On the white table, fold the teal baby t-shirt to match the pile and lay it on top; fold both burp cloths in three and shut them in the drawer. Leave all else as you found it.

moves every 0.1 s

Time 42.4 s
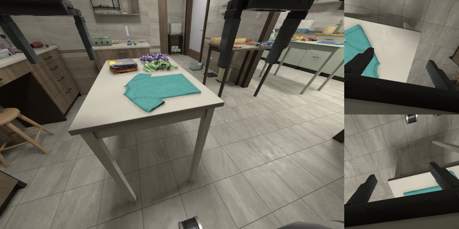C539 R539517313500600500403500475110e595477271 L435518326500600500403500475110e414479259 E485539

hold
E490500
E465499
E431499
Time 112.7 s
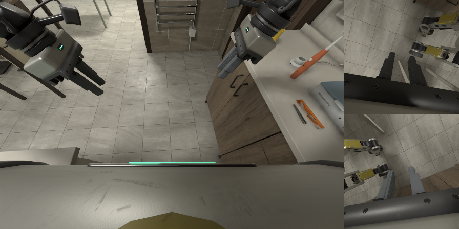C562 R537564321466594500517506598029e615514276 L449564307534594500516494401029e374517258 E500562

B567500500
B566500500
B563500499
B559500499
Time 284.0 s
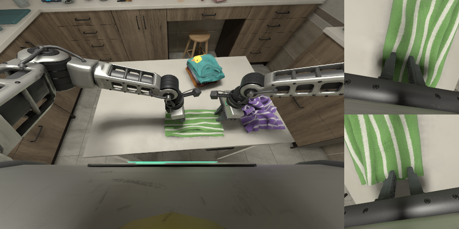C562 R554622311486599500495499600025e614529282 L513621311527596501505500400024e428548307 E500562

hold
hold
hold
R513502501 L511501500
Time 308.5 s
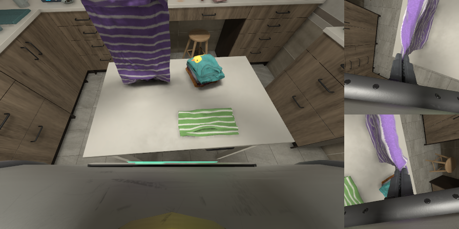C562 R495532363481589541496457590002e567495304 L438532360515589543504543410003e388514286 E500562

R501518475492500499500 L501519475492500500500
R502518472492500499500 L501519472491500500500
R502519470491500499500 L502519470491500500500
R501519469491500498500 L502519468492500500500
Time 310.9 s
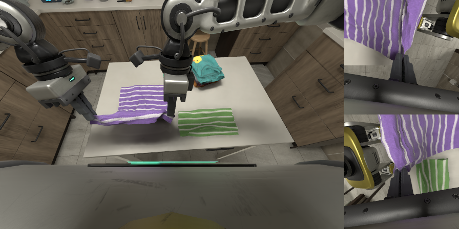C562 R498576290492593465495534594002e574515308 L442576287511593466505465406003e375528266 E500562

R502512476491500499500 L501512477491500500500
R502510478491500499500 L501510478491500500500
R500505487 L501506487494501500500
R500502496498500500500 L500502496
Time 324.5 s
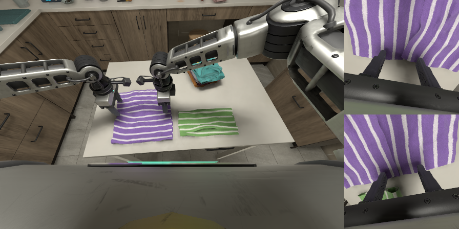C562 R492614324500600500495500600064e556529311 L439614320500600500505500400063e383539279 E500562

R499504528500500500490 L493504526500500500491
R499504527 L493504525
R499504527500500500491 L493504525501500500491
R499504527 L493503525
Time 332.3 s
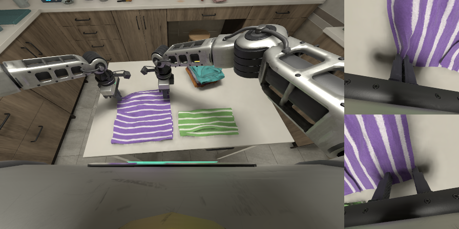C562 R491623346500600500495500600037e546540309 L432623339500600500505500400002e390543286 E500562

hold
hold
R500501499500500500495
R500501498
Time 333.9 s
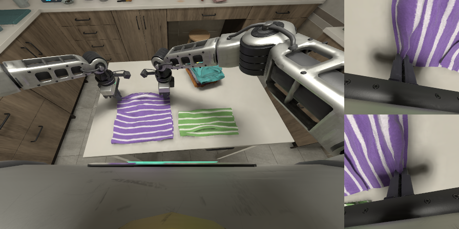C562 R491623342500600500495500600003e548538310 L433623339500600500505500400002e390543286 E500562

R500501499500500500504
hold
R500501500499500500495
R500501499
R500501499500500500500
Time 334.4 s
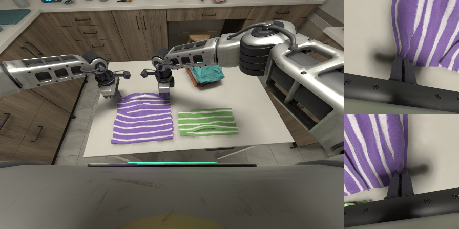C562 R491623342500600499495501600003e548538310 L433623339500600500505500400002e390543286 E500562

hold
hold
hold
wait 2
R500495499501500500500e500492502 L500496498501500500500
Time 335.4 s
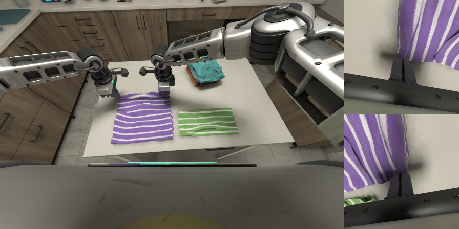C562 R491617340500600504495496600003e551532311 L433617337500600504505504400002e387540284 E500562

R500487495503500500500 L501488495503500501500
R501487493504500501500 L501487493504500501500
R501487492504500501500 L501487491504500500500
R501488489504500500500 L501487490504500500500
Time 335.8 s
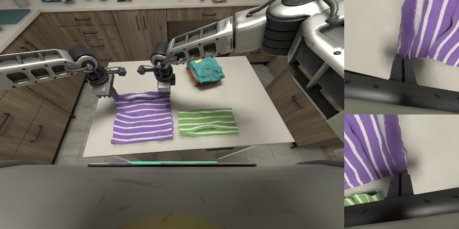C562 R491611337499599511495489599003e554527311 L433611334499599511505511401002e384538280 E500562

R501488488504500500500 L501488488504500500500
R502488487504500500500 L501489486505500500500
R502490486505500500500 L502490486505500500500
R502491485506500500500 L502491485505500500500e492492488
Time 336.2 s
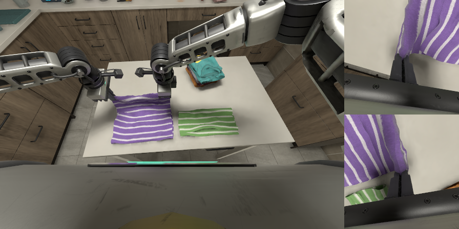C562 R492606332499599517495483598003e557521311 L434606329499598517505517402002e380536274 E500562

R501492485506500500500 L501492485505500500500
R501493483505500500500 L502492484506500500500
R502493483505500500500 L502494482506500501500
R502495483506500500500 L502496482506500501500
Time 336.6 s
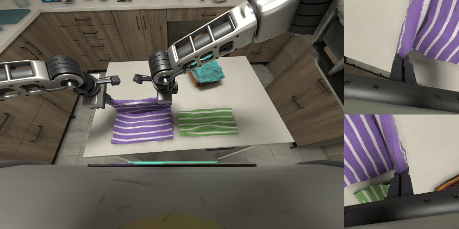C562 R493603324499597526495474597003e557516311 L434603321499597526505526404002e376534268 E500562

R502497483506500500500 L502497484506500500500
R501499484506500500500 L501499485505500500500
R501501485506500501500 L501502484505500500500
R501504485506500501500 L502504485506500500500
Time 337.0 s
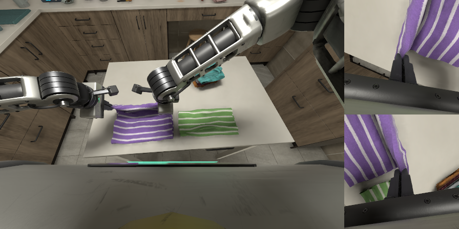C562 R494603316498593536495464593003e556515311 L435603313499594535505535407002e374534262 E500562

R502506485505500500500 L501505485506500501500
R501507485505500500500 L501506486506500501500
R501507487506500500500 L501508487505500500500
R501507488506500500500e487504500 L501508489505500500500
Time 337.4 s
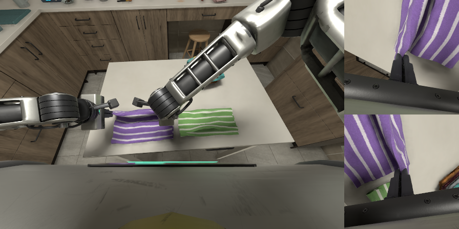C562 R494605311498590543495457590003e552517311 L435606308498591542504542410002e373535258 E500562

R501507490505500500500 L501505494504500500500
R501505494503500500500 L501503498
L500501500
hold
hold
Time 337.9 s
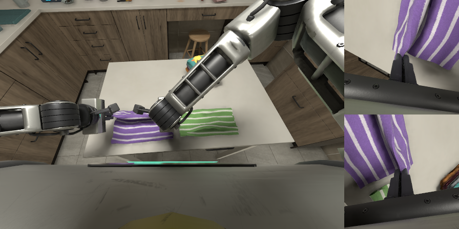C562 R494607308498588547495453588003e548519311 L436607306498589545505545411002e373536257 E500562

hold
hold
R500503497497500500500 L500504496497500500500
R500507494493501500500 L501508492494500500500
R501509493492501500500 L501509490492500500500
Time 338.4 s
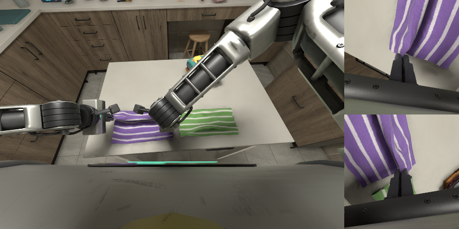C562 R494609307498591542496458591003e549520311 L436609304498591541505541409002e373536258 E500562

R501509493492500500500 L501509490492500500500
R501509493492500499500 L501508492493500500500
R501508494492500499500 L501508492493500500500
R500507494493500500500 L501508493493500499500
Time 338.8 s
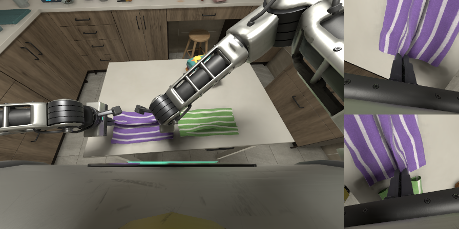C562 R495612304499595532496468595003e551522311 L436612301498595532505532405002e373537259 E500562

R500507494495500500500 L501508493495500499500
R501507495496500500500 L500508494496500500500
R501507495496500500500 L500507495496500500500
R501507495496500500500 L501507495496500500500
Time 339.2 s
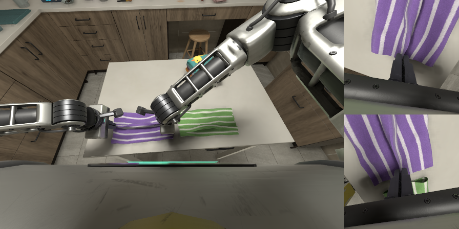C562 R495616301499597524496476597003e552524311 L436616298499597524505524403002e374538260 E500562

R500507495496500500500 L501507495496500500500
R500506495496500499500 L500506495496500500500
R501506496496500499500 L500505496496500500500
R500504497 L500503498
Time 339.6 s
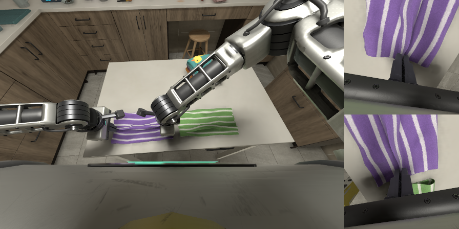C562 R495619299500598518496482598003e553527311 L437619296499598518505518402002e375539262 E500562

R500501499
hold
hold
R500501498499500500500 L501502498499500499500
R500503496498500500500 L501503496498500499500
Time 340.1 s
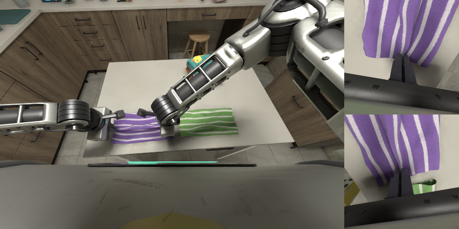C562 R495619299500598518496482598003e553527311 L437619295499598517505517402002e375539262 E500562

R500503496497500500500 L500503495497500500500
R501502496497500500510 L500502496497500500510
R501502495498500500507 L500502496498500500507
R500501494498500500505 L500501495499500500505
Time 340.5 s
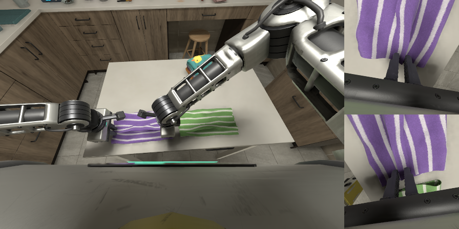C562 R495620297500599514496486599009e553528311 L437620293499599513505513401009e375539262 E500562

R500500495 L500500494499500500500
R500500496499500500508 L500500495498500500508
R500501496499500500500 L500501496498500500500
R500500497498500500500
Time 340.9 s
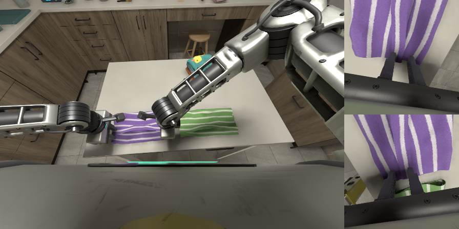C562 R495621295500599512496488599026e553529311 L437620291499599511505511401026e374539261 E500562

L501500499499500500500
L501499499
R500497499498500500500 L500496499498500500500
R500492498496500500500e501493500 L500492498496500500500
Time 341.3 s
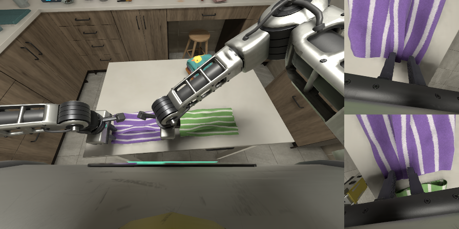C562 R495620294500600509496491599026e554529311 L437620291499600509505509401026e375539262 E500562

R500487497496500500500 L500487498496500500500
R501485497496500500500 L500485497496500500500
R501486497495500499500 L500486497495500500500
R500490498495500499500 L500489498495500499497
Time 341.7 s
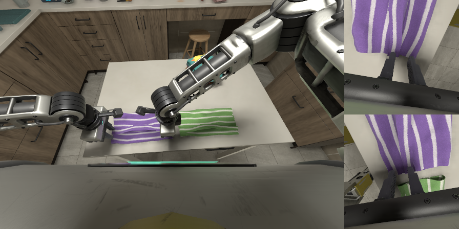C562 R496614293500600502496498600026e556524311 L437614289499600502505502400026e374537261 E500562

R499494501 L500494501
R499498504499500500496 L501498504499500500500e501496506
R499499508 L503500507e503498510
R498499511499500500500 L504500511499500500497
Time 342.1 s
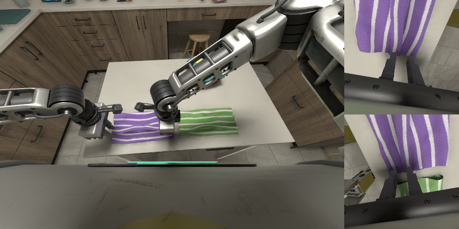C562 R495612294500600500496500600022e557523311 L438612291500600500505500400023e375535264 E500562

R497499514 L505500514
R496500516499500500496 L505499518499500500497
R496500520 L506499520
R496500522499500500500 L506500522
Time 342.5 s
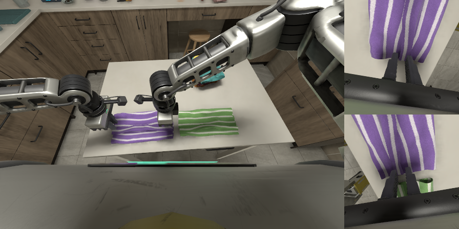C562 R494612300500600498496502600018e557524311 L440612297500600498505498400017e377536270 E500562

R495500524 L507500525499500500500
R495500524 L507500524
R497500515 L504500515
R499500504500500500497 L502500505500500500497
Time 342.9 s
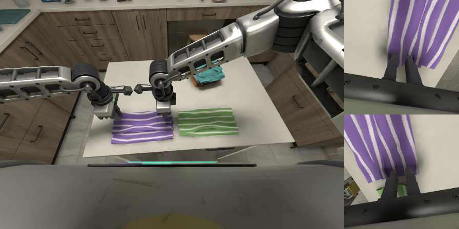C562 R492612311500600497496503600018e557525311 L442612307500600496505496400017e381538276 E500562

L501499500500500500497
hold
hold
hold
R500509494 L501509496
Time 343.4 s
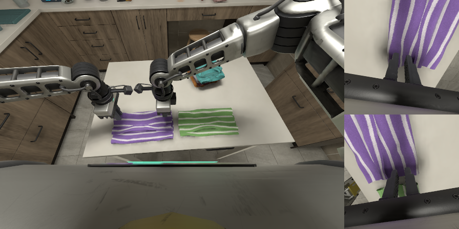C562 R492612311499600497496503600015e557525311 L443612308500600496505496400014e381538276 E500562

R501517489 L502517492
R500517488 L501517493
R500514491 L501513495
R500512494 L501511497
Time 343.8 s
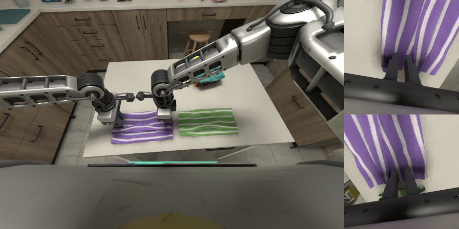C562 R492618307499600497497503600015e556529311 L443618305501600497504497400014e382540276 E500562

R500510497 L501509500
R499508499 L500507501
R499506499 L500505501
R500505499 L500503501
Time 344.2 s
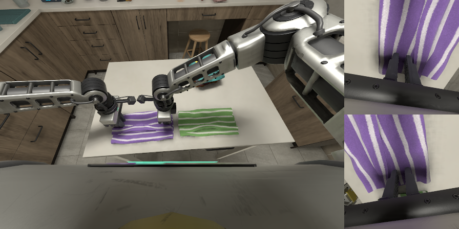C562 R492622307499600497497503600015e556531311 L443622304501600497504497400014e382542276 E500562

L500502501
R500503498
R500502498500499498507 L500502500500499501508
R500502497501499498500e494498500 L500502499
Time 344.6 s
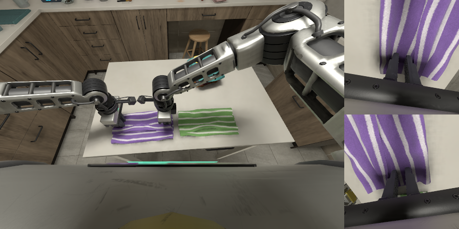C562 R492622306499600496497504600022e555532311 L443622305500600498505498400020e382542276 E500562

R500502496501499499510e493498500 L501501497500500500511
R500502494501498499500 L501502495
R500502494501499498509 L500502495499500501510
R500502493501499498500 L500501494499499501500
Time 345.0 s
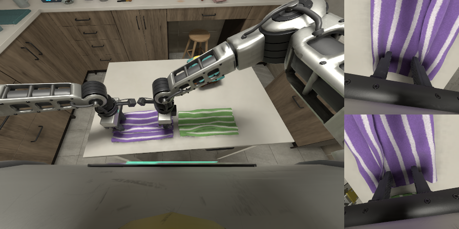C562 R492622305498600498496502600041e555531311 L443622303500600499504499400041e382542275 E500562

R500502493501499498511 L500502494499499501511
R501502492 L500502493
R501502492501499498511 L500502493499499501511
R500502492 L500501493
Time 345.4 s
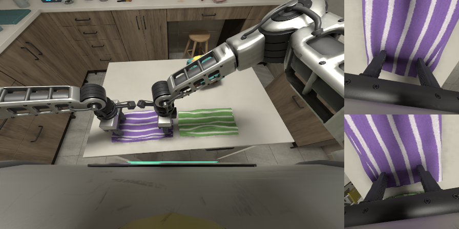C562 R492622303499600499497501600063e555531311 L443622301500600499504499400062e381542274 E500562

R500502493500498498511 L500502494499500501511
R501502492 L501502493
R501502492501499498511 L501502492499499501510
R500502492 L500502492
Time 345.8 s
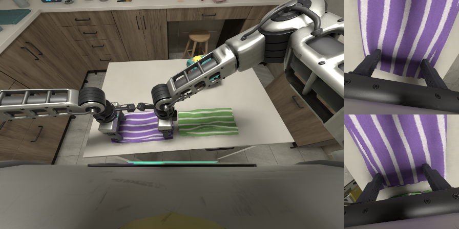C562 R492622300498600499497501600085e554531311 L444622298500600500504500400083e380542273 E500562

R500502493500499498507 L500502494499499501509
R500502493 L500502494
R501502494 L500502495
R501502495 L500502496
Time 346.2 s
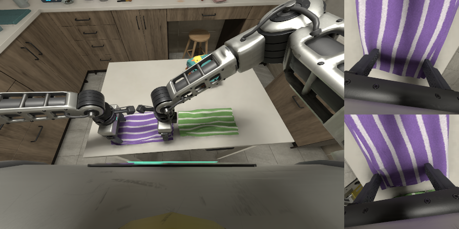C562 R492622298498600499497501600092e554531311 L444622296500600500505500400091e380543272 E500562

L500501498
R501501498 L500500499
R501498498 L500498500
R502495499 L501494500
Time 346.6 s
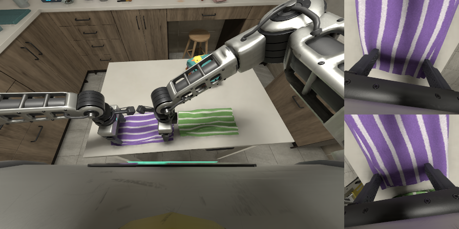C562 R493622297499600499497501600092e554531311 L444622295500600500504500400092e380542272 E500562

R503491499 L502490501
R505488500 L503487501
R506485500 L503484501
R507482500 L503482500
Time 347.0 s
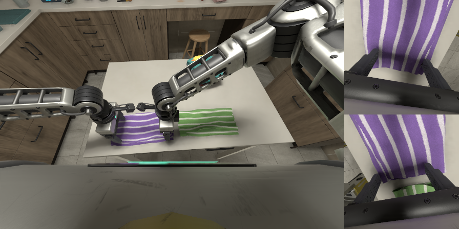C562 R494618297499600499496501600092e557527311 L445618295500600500505500400092e380541272 E500562

R507482500 L503481500
R504489500 L502488500
hold
R500500501
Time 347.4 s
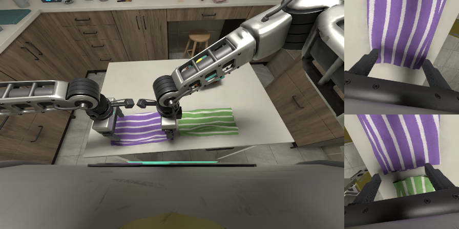C562 R496612297500600499496501600092e559523311 L446611295500600499505499400092e380539273 E500562

hold
R503500501500500500492 L502501500500500500491
R515500503 L515501503e510502517
R529501506500500500483e525493497 L530501505500500500484
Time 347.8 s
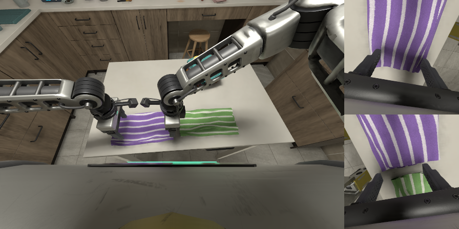C562 R501611298500600499496501600075e562523311 L451611296500600499505499400074e382539276 E500562

R535501507 L536500506
R535501507500500500492 L536500506499500500492
R535501506 L536501506
R535501507499500500491 L536501506500500500491
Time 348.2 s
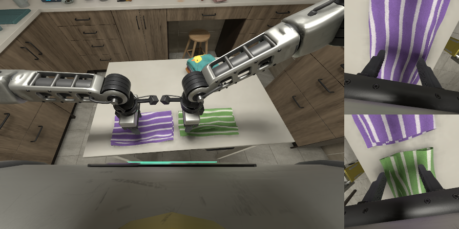C562 R517612301500600499496501600058e576520308 L467612298499600498505498400057e394544290 E500562

R535501507 L536501506
R535501507500500500492 L536500506500501499492
R535501507e533502483 L535500507
R535501507499500499491e536507480 L535501507500500500491
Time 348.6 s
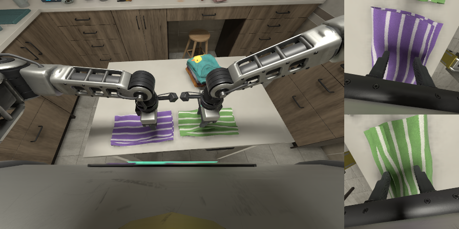C562 R530612303499600499495501600050e592519301 L480612301500600498504498400050e409548299 E500562

R535501506e536511477 L536501506
R535501507500500499492e533507476 L536500506500500500492
R535501507500500499500e528505476 L536500506
R534501507499500499491e528507474 L536500506500500499491
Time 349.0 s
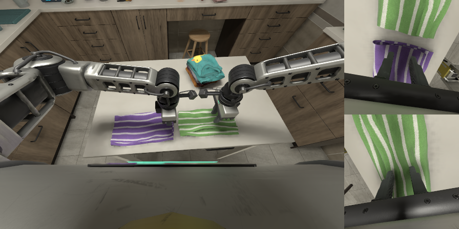C562 R548612307499600498495502600024e607522290 L498612304499600497505497400024e425551305 E500562

R534501507 L536500507
R535501507500500499491 L536500507500500500491
R535501507500500499500 L536500506
R533501507e515505479 L533500505
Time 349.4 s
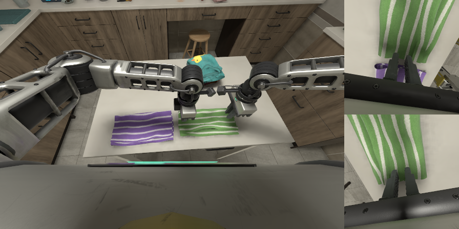C562 R563612310499600497496502600015e617524278 L514613306499600497505497400015e441552307 E500562

R520501504e508505488 L520500503500501499500
Re501502499 L507500501
L500500501
L500500501500500500500
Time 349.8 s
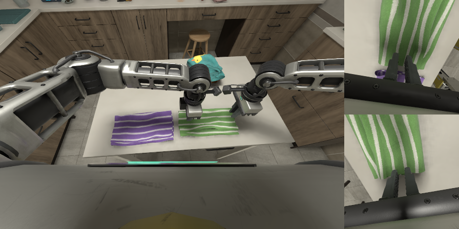C562 R567612310499600497496503600015e620525274 L518613307500600497504497400015e446552307 E500562

hold
R500501500
R499502499 L499501499
R498508495 L498507498
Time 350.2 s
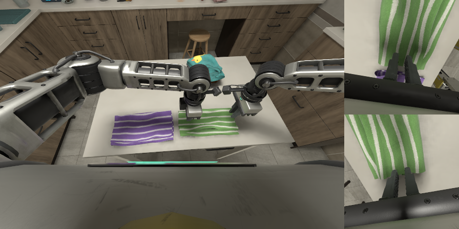C562 R567613310499600497496503600015e619525274 L518613307500600497505497400015e446552307 E500562

R497514492 L498513496
R497515492 L498514497
R498512494 L499512498
R499510496 L499509499
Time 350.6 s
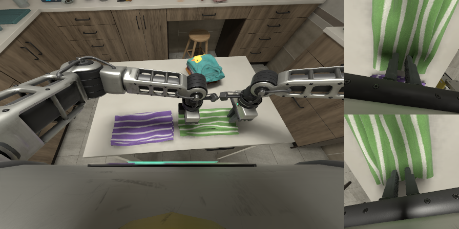C562 R566619307499600496497504600015e619527275 L517619305500600497504497400015e445555306 E500562

R499509498 L499508501
R500508499 L500507502
R500507500 L500505501
R500505500 L500503501
